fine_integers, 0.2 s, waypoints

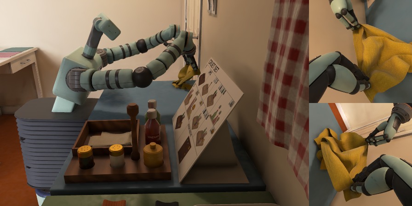R 727 -67 133, 40 -1 -92, 10 100 3, 0, tips 14 32 105, 19 41 105, 4 40 106. L 712 108 125, 21 10 -97, -51 86 -3, 0, tips 13 -31 105, 17 -40 105, 6 -40 106. Base. Camera 503 -1421 482, 0 93 -37, 100 -1 -2
72695,-6746,13324,1386,27289,92,0,1359,3220,10543,1919,4144,10534,423,3953,10608,71248,10834,12512,-7722,28046,536,0,1336,-3125,10499,1736,-3985,10474,646,-3969,10596,0,0,0

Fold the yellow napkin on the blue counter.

71155,-7809,17815,1419,27356,174,0,1396,4591,10057,1732,3376,10236,424,3458,10341,70760,10254,15593,-5131,27911,363,0,1563,-5339,9552,1607,-2668,9838,385,-3201,10161,23,58,2
